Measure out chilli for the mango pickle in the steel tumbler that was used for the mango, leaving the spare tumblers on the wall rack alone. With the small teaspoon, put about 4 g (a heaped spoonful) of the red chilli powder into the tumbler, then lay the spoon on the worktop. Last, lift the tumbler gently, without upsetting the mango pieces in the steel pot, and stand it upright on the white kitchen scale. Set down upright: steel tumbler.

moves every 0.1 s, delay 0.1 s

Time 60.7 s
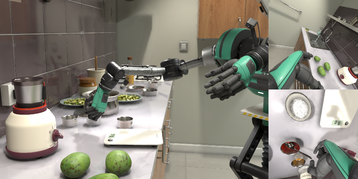C511 R449583564420544540519583447012t517527606i517567608m507543574r491540566l479539560e544545609 L555535467413543525521485597096t515512623i521394624m504394625r487393622l472396602e647562430

Rt501490512i500513513m499503517
Rt502476518i500527517m498518538
Rt499470514i505533511m499551546
Rt500472505i505524503m501555533
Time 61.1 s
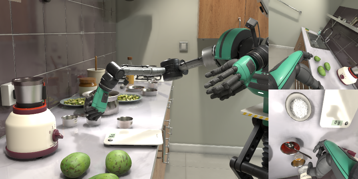C511 R449583564420544540519583447031t518517618i517581622m505546593r491540566l479539560e544545609 L555535467413543525521485597096t515512623i521394624m504394625r487393622l472396602e647562430

Rt497483500i506511499m502540514
Ri503503499m501521501
Rt498496499
hold
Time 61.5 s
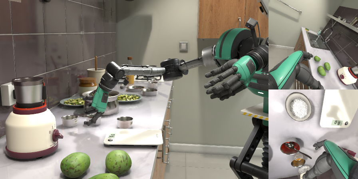C511 R449583564420544540519583447096t516489623i523604625m506601626r491540566l479539560e544545609 L555535467413543525521485597096t515512623i521394624m504394625r487393622l472396602e647562430

hold
hold
hold
hold
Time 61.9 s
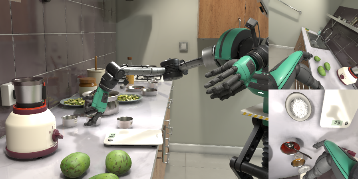C511 R449583564420544540519583447096t516488623i523601626m506606625r491540566l479539560e544545609 L555535467413543525521485597096t515512623i521394624m504394625r487393622l472396602e647562430

hold
hold
hold
hold
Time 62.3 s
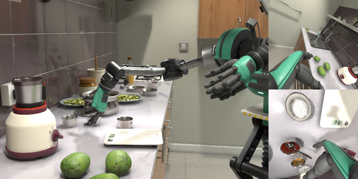C511 R449583564420544540519583447096t516487623i523601626m506606625r491540566l479539560e544545609 L555535467413543525521485597096t515512623i521394624m504394625r487393622l472396602e647562430

hold
hold
hold
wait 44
R500500501t499508502i501500500m500498500
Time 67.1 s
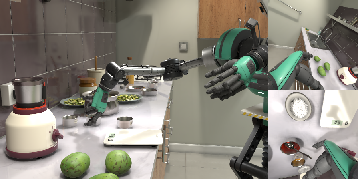C511 R449583564420544540519583447096t516487623i523601626m506606625r491540566l479539560e544545609 L555535467413543525521485597096t515512623i521394624m504394625r487393622l472396602e647562430

R499501501501500500500t499513502i501495500m500492500
R499502501t500516501i501491500m500488500
R499502500501500501500t500512500i500494499m500488500
R500502500t500509500m500488500
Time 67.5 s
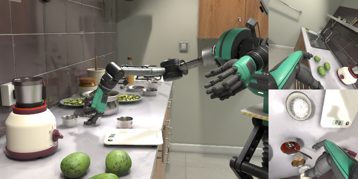C511 R449584564420544540519583448077t515502625i524593627m506596625r491540566l479539560e544545608 L555535467413543525521485597096t515512623i521394624m504394625r487393622l472396602e647562430

R500503500t500511500i500495499m500488500
R499503500501500500500t500513500i500490500m500488500
R499503500i500490500m500488500
R499502500501500501500t500509500i500490500m500488500
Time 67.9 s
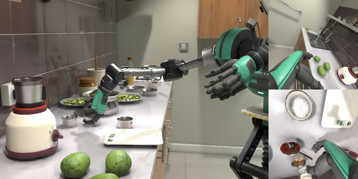C511 R449585564419543541519584449053t515515625i524585626m506582626r491540566l479539560e544546608 L555535467413543525521485597096t515512623i521394624m504394625r487393622l472396602e647562430

R499502501501500501500t500509500i500489500m500488500
R500502501t500509500i500488500m500488500
R500502500501500500500t500510500i500487500m500494500
R499503500t500504500i500493500m500494500
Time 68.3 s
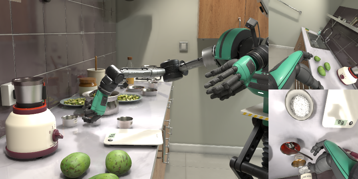C511 R448586564419542541518585450029t515525625i524571626m506567626r491540566l479539560e544546608 L555535467413543525521485597096t515512623i521394624m504394625r487393622l472396602e647562430

R499503500501500500500t500504500i500493500
R499502500501500501500t501508497i499495498m500494498l500500499
R500502500t500502500i500497500m500499500l500501500
R500502500i500499500l501500500
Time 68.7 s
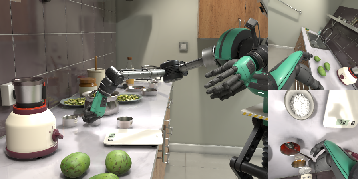C511 R448587564419540542517585451013t515533624i523562625m506561625r491540565l479539559e543547607 L555535467413543525521485597096t515512623i521394624m504394625r487393622l472396602e647562430

R499502500501500500500l500500501
R499503500
R499503500501500501500
R499503500501500501500
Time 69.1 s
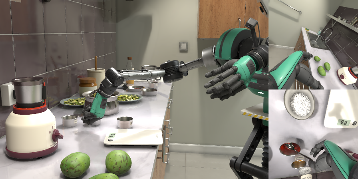C511 R448588564419540542517586452016t515531625i524562626m506562626r491540566l479539560e543547607 L555535467413543525521485597096t515512623i521394624m504394625r487393622l472396602e647562430

R499502500
R499502501
R499502501501500500500
R498502501
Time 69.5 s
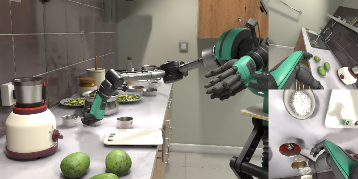C511 R447589565418539543516587453016t515531625i524562626m506562626r491540566l478539560e543548606 L555535467413543525521485597096t515512623i521394624m504394625r487393622l472396602e647562430

R497502501
R496502503
R496502503
R496502503
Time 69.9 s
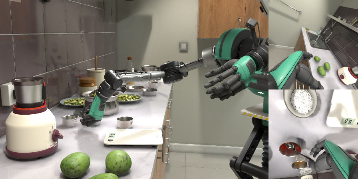C511 R446590565418539543516587453016t515531625i524562626m506562626r491540566l478539560e543548605 L555535467413543525521485597096t515512623i521394624m504394625r487393622l472396602e647562430

R496502502
R496502502
R497501501
hold
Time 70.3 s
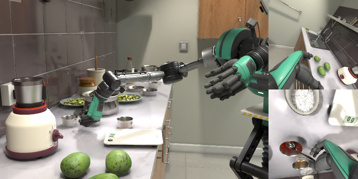C511 R444591566419539543516587453016t515531625i524562626m506562626r491540566l478539560e543548605 L555535467413543525521485597096t515512623i521394624m504394625r487393622l472396602e647562430

hold
hold
hold
hold
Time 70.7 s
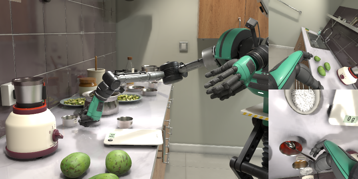C511 R444591566418539543516587453016t515531625i524562626m506562626r491540566l478539560e543548604 L555535467413543525521485597096t515512623i521394624m504394625r487393622l472396602e647562430

hold
hold
R500499501t500507500i500494500m500494500
hold
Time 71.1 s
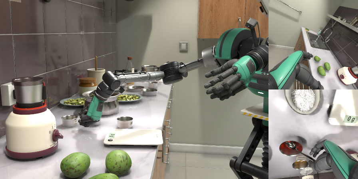C511 R444591566418539543516587453016t515531625i524562626m506562626r491540566l478539560e543548604 L555535467413543525521485597096t515512623i521394624m504394625r487393622l472396602e647562430

Rt500507500i500494500m500494500
R500499500t500506499i500494499m500494499
Rt500506500i500494500m500494500
Rt500503499i500498499m500498499
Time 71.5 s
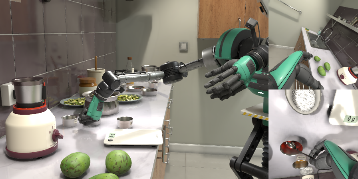C511 R444591567418539543516587453001t515539625i524554625m506555625r491540566l478539560e543548604 L555535467413543525521485597096t515512623i521394624m504394625r487393622l472396602e647562430

Rt501507498i499498499m500498499l501500499
Rt501511495i499496497m500497497r500500497l501500497
Rt501512495i499495498m500495497
Ri499494498m500494497l501500497
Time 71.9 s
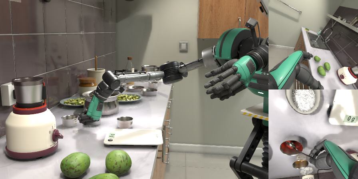C511 R444591567418539543516587453000t515541624i524553625m506554625r491540564l479539558e543548604 L555535467413543525521485597096t515512623i521394624m504394625r487393622l472396602e647562430

Rr500500497l501500497
Rt501511497
Rr499500497l500500498
Rr499500497l500500498
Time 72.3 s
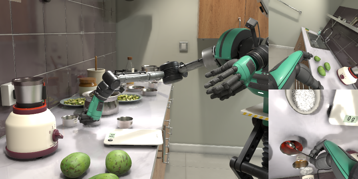C511 R444591567418539543516587453000t515541624i524553625m507553625r491540561l480539555e543548604 L555535467413543525521485597096t515512623i521394624m504394625r487393622l472396602e647562430

hold
Rr500501498l500501498
hold
hold
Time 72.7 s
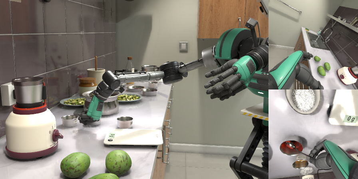C511 R444591567418539543516587453000t515541625i524553625m507553625r490540558l479540553e543548604 L555535467413543525521485597096t515512623i521394624m504394625r487393622l472396602e647562430

Rt502511496r500501499l500501499
hold
hold
Rr499501499l500501499
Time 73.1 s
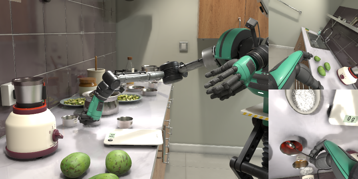C511 R444591567418539543516587453000t515541624i524553625m507553625r490541557l478541552e543548604 L555535467413543525521485597096t515512623i521394624m504394625r487393622l472396602e647562430

hold
hold
Rr500502499
hold
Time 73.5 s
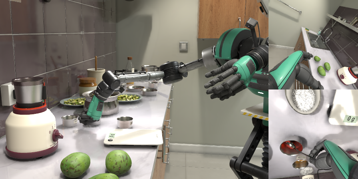C511 R444591567418539543516587453000t515541624i524553625m507553625r490542556l478542551e543548604 L555535467413543525521485597096t515512623i521394624m504394625r487393622l472396602e647562430

hold
R500495499498501504500t502513495i498494498m499494497
R499490499496501507500t502516493i498492497m499492496
R498484499494502512500t502517493
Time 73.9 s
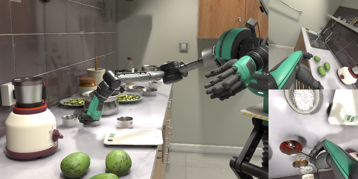C511 R444590566418537543513586452000t515541624i524553625m507553625r490543555l478542551e543548605 L555535467414543525521485597096t515512623i521394624m504394625r487393622l472396602e647562430

R498480499492503515500
R500479500490504516500
R501478501488504516500
R502479503488504516500
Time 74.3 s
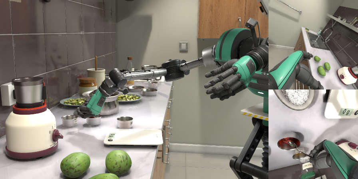C511 R443582566414526544494581441000t515541624i524553625m507553625r490543555l478542551e546546611 L555535467413543525521485597096t515512623i521394624m504394625r487393622l472396602e647562430

R503480504488505516500e509488519
R503480505488505516500e509487518
R503480505488505516500e508487516
R504482506487504515500e509487516
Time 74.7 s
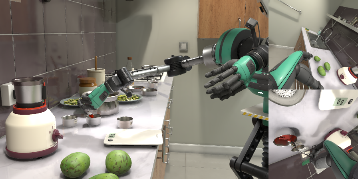C511 R444573568412514546474566430000t515541624i524553625m507553625r490543555l478542551e549542619 L555535467413543525521485597096t515512623i521394624m504394625r487393622l472396602e647562430

R505483507487503514500
R506485509486502513500
R507487509486501512500
R506490508487500510500
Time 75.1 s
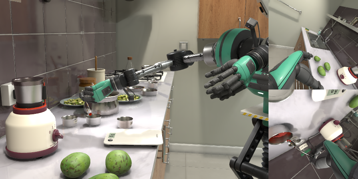C511 R446567571413507548460545420000t515541624i524553625m507553625r490543555l478542551e553536626 L555535467414543525521485597096t515512623i521394624m504394625r487393622l472396602e647562430

R505492505490499507500
R502496503495500504500
hold
hold
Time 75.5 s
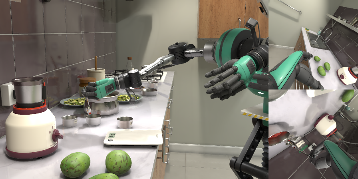C511 R448564573412505547457532416000t515541624i524553625m507553625r490543555l478542551e555527629 L555535467413543525521485597096t515512623i521394624m504394625r487393622l472396602e647562430

R500499500500500500500
hold
hold
hold
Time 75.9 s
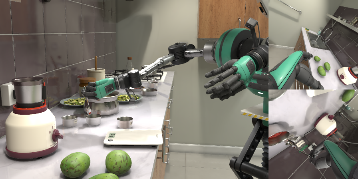C511 R447564573412505547457532416000t515541624i524553625m507553625r490543555l478542551e555528629 L555535467413543525521485597096t515512623i521394624m504394625r487393622l472396602e646562430

hold
hold
hold
hold
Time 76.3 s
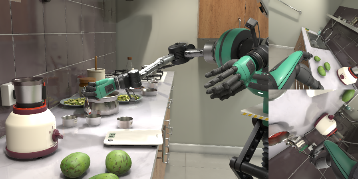C511 R447564573412505547457532416000t515541624i524553625m507553625r490543555l478542551e555528629 L555535467413543525521485597096t515512623i521394624m504394625r487393622l472396602e646562430

Rt502516494i498491496m499493497
R501503500
R502512500
R503520500501500500500
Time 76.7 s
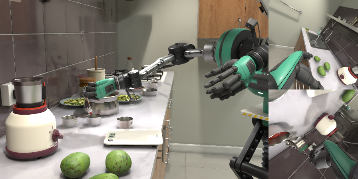C511 R448565573412505547457532416000t515541624i524553625m506553625r490543555l478542551e555528629 L555535467413543525521485597096t515512623i521394624m504394625r487393622l472396602e646562430

R504524499502501500500
R503520499
R502512499
hold
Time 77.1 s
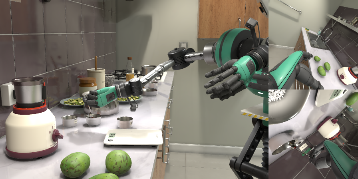C511 R449573573412504548456534417000t515541624i524553625m506553625r490543555l478542551e555534628 L555535467414543525521485597096t515512623i521394624m504394625r487393622l472396602e647562430

hold
hold
hold
hold
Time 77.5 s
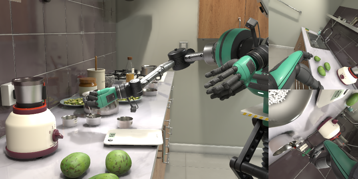C511 R449574573412504548456534417000t515541624i524553625m506553625r490543555l478542551e555534628 L555535467413543525521485597096t515512623i521394624m504394625r487393622l472396602e646562430

R500499501
hold
R500499500
hold
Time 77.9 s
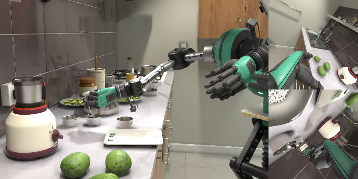C511 R449573573412504548456534417000t515541624i524553625m506553625r490543555l478542551e555534628 L555535467413543525521485597096t515512623i521394624m504394625r487393622l472396602e646562430

hold
hold
hold
R501501500
